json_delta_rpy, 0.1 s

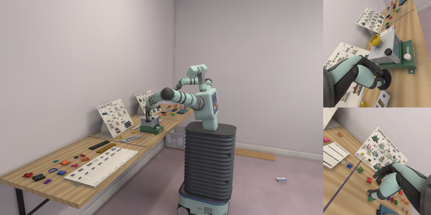R 468 -383 251, 0 1 -100, 98 -20 0, 34, tips 12 16 104, 21 63 106, 6 63 105. L 479 245 159, 0 0 -100, -70 71 0, 8, tips 13 -27 105, 20 -46 105, 5 -49 106. Base. Camera -332 1917 687, 37 -90 -22, -92 -38 1

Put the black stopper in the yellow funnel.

{"right": {"position": {"x": 0.4, "y": -0.3, "z": -0.3}}, "left": {"position": {"x": 6.6, "y": -18.2, "z": 12.5}, "grip": 0.00, "thumb": {"thumb_x": -0.3, "thumb_y": 2.0, "thumb_z": 0.5}}}
